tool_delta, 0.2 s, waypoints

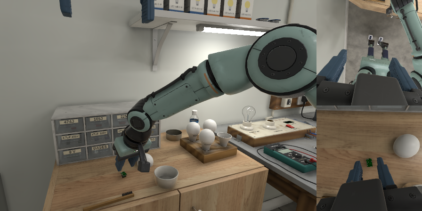R -101 326 534, -30 85 43, 81 0 58, 34. L -65 -62 272, 0 100 0, 93 0 36, 94. Camera 380, 0 25 97, 100 -1 0

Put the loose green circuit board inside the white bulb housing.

R496500511499500502501
